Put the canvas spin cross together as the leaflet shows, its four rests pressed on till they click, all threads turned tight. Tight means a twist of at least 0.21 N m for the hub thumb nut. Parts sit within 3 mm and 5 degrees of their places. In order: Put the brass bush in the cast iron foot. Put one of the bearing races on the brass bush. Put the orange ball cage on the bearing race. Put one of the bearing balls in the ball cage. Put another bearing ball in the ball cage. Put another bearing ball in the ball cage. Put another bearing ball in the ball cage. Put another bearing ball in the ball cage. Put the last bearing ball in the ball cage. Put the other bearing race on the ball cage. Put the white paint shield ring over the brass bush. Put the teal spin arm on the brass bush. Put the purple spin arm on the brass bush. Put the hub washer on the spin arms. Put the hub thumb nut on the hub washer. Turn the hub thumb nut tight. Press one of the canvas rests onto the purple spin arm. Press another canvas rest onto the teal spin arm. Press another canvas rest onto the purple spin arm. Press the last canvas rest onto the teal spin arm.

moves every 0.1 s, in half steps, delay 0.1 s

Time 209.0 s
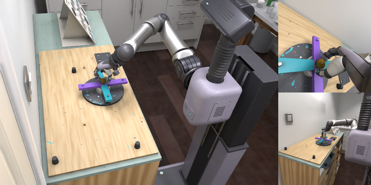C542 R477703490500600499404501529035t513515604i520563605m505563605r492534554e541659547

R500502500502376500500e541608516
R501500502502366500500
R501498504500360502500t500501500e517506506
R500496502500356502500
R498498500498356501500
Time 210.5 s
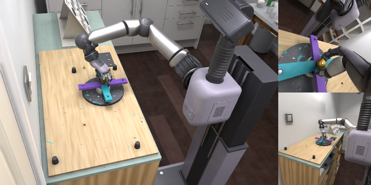C542 R477704490499600500592500461035t513516604i520563605m505563605r492534555e519653528

Ri500496500m500496500
Rt500501500
Rt500506499i500497500m500498500
Rt501513497i499494499m500495499r500500497
Rt501509498i499496499m500497499
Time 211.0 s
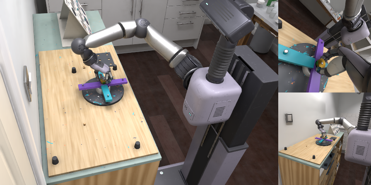C542 R477704490500600500599500489025t513521604i520558605m505559605r492534555e516652524

R502498499t501509498i499496499m500496499
Rt501511497i499495498m500495498r500500498
Rt501514496i499493498m500494498r500500498
Rr500500498
R504496499t501516495i499491498m500492497r500500498
Rr500500498
Rt501517495r500501498
Rr500501498
hold
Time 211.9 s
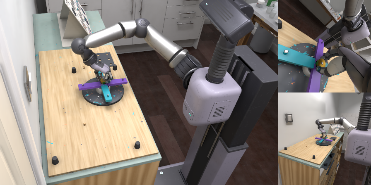C542 R477704490500600500599500489022t513522604i520557605m505557604r492535549e517652524

Rt501516495i499493498r500501499
R503496497500510502500t501515496i499493499m500493498
R503498497500550502500t501514496i499494499m500494498
R504498499500594502500
R502498499500626500500t501513496
R502498499500640500500t501512497
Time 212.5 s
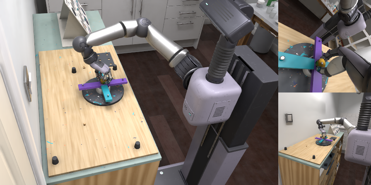C542 R477704490499600500594501466022t513522604i520557605m506557605r492536547e519652527

R502498499498644500500
R502498499498644500500t502513496
R502498499498644500500t502514496m499494498
R503498497498644500500
R501498496498644500500m499493498
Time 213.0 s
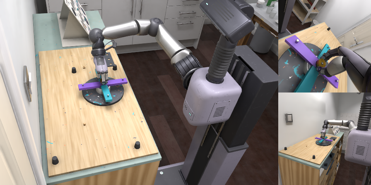C542 R477704490500600501519501402022t512523604i520557605m505558605r492536547e535661545

R501498496498644501500t503514496i499493498e561610529
R501498496500644502500
R500498498500646502500
R500496498501646502500
R500496498501646502500t503515496
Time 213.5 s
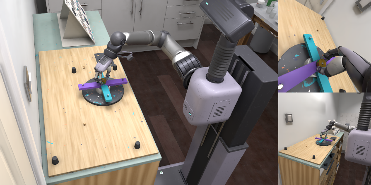C542 R477704490501600500424501435022t512523604i520557605m504558605r492536547e547681552

R500498498501646502500
R500498500501646502500m500492497
R500498500501646502500
R500498500503646503500
R500498500504644501500
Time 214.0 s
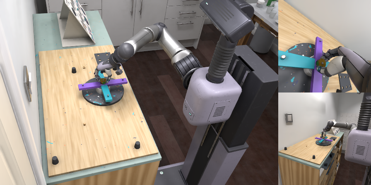C542 R477704489501600498406502534022t513523604i520557605m504558605r492536547e538665547

R500498498504644501500e428376390
R500498498504644501500e447372374
R502496500504634501500t500510498i499495499m500495499e466378370
R502496500503596503500t500503500i500498500m500499500
R502496500501540502500t500499500i500501500m500501500
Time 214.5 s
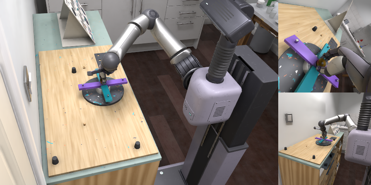C542 R477704489501600500482500598022t514523604i520557605m504557605r492536547e524639524

R502498500500466502500t500498500i500502500m500502500
R502498500498406500500t501497500i500504500m500503500
R504498499500370500500t500497500i500504500m500504500
R505498497500358500500m500502500e564566615
R503498497502356500500t499499499e569612630
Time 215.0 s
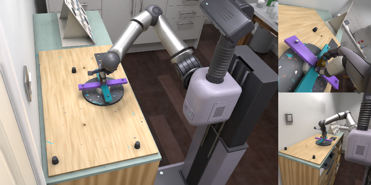C542 R477704490500600499461501592030t514518605i520561605m504561605r492536547e529635526

R501498496500358500500t500498500r500499503
R501498494501366502500t499498500m501501500r500498505
R502498492501376502500r500498505
R501500494501378502500i500501500r500499505e543680535
R500502498502372500500e545618519
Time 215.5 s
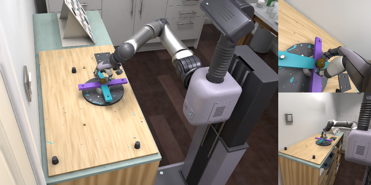C542 R477704489501600499401501516034t513516604i520562605m505562605r492534552e542667549

R501502504502364500500
R499498504500358502500r500500501
R500496502498356501500
R498498500498354501500
R499498498498354501500
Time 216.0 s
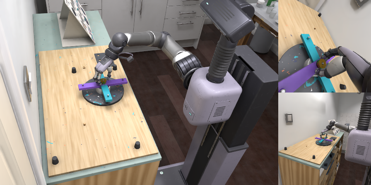C542 R477704490501600501432502426035t513516604i520563605m505563605r492533555e547681551

R499496498498356501500
R499496498498356501500
R499496496498356501500
R499496494498354501500
R501496494498354500500
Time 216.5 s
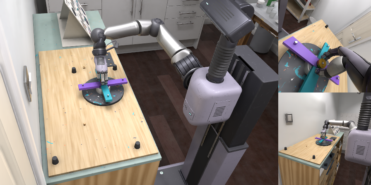C542 R477704490500600501531501405035t513516604i520563605m505563605r492533555e533659543

R501498494498354500500e423468411
R501498496498354500500
R501500496500380498500t500505500i500495500m500496500
R503498497500426498500
R502498499t500505500i500495500m500496500
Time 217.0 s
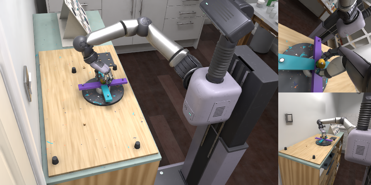C542 R477704490500600500598500479033t513516604i520562605m505562605r492533555e518651525

Rt500504500i500495500m500496500
Rt500499500i500495500m500496500
Ri500501500m500498500
Rt501514496i499494498m500495498r500500499
Rt503527491i498487496m499489495r500500498
Rt504536485i498482494m499484493r500500497
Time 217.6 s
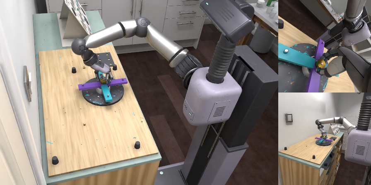C542 R477704490500600500600500492024t513520604i520557605m505557605r492533555e516650523

Rt504533485m499484493
R503498497500526502500t504534485i497483494m500483493r500500498
R503498497500570502500r500500498
R504498499500610500500t503530487i496484495m501485494r500500498
R502498499500632500500t502526490i497487496m500488495r500500498
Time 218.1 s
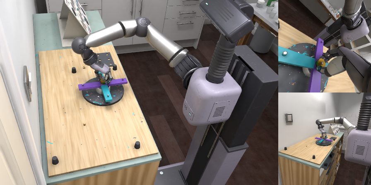C542 R477704490499600500598501478020t513523604i521556605m504556605r492534551e518650525

R502498499500640500500t502524491i498488496m500488495r500500498e571538588
R502498499498642500500t503526490i498487496m500487495r500501498
R502500499498642500500t503527489m500487494
R501500496498642500500t504530487i497485494m500485493r500501499
R501500496498642500500t505532485i497483494m500483492r500501499
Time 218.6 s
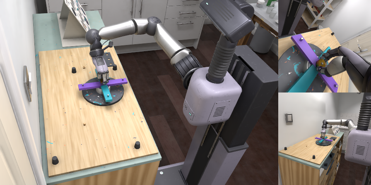C542 R477704490500600501535501406021t512523604i521555605m505557605r492534548e532658542

R501500496498642500500t505533484m500482492e571624544
R501498496498644501500r500501499
R500498498500644502500e544568515
R500498498500644502500
R500498498500644500500
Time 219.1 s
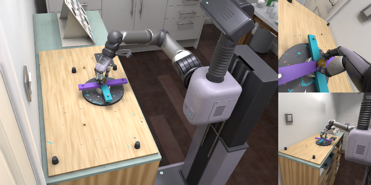C542 R477704490501600500437501423020t511523604i520555605m506557605r492536547e547680551

R500498500500636502500
R500498500501620502500
R500498500501606502500
R500498500502598500500
R500498498502596500500
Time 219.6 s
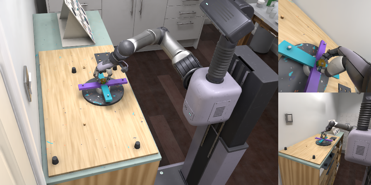C542 R477704489500600499400500505020t511523604i521555605m506557605r492536547e543673550

R502498500502594500500t507533485e444406453
R502498500502594500500
R502498500500594500500
R502498499500594500500
R502498499500594500500e453438431
